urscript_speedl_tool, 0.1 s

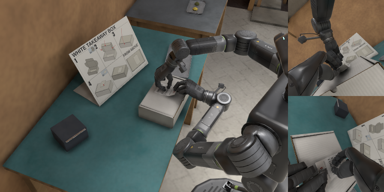R 103 967 984, 23 97 4, -96 23 -16, 6, tips 15 36 124, 23 57 125, 6 58 125, -10 40 66, -22 39 60. L 155 957 959, -74 57 35, 52 82 -24, 0, tips 14 -42 124, 23 -53 125, 6 -53 125, -10 -43 56, -22 -42 51. Base. Camera 1065, 0 72 69, 100 1 0

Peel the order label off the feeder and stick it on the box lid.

speedl(in_tool([0.002, 0.004, 0.033, 0.00, 0.00, 0.00]), a=5) # right
rq_move(239) # right
set_thumb([0.000, 0.000, 0.000]) # right
set_index([0.000, 0.000, 0.000]) # right
set_middle([0.000, 0.000, 0.000]) # right
set_ring([0.000, 0.000, 0.000]) # right
set_little([0.000, 0.000, 0.000]) # right
speedl(in_tool([0.000, 0.000, 0.000, 0.00, 0.00, 0.00]), a=5) # left
rq_move(255) # left
set_thumb([0.000, 0.000, 0.000]) # left
set_index([0.000, 0.000, 0.000]) # left
set_middle([0.000, 0.000, 0.000]) # left
set_ring([0.000, 0.000, 0.000]) # left
set_little([0.000, 0.000, 0.000]) # left
set_base([0.000, 0.000, 0.00])
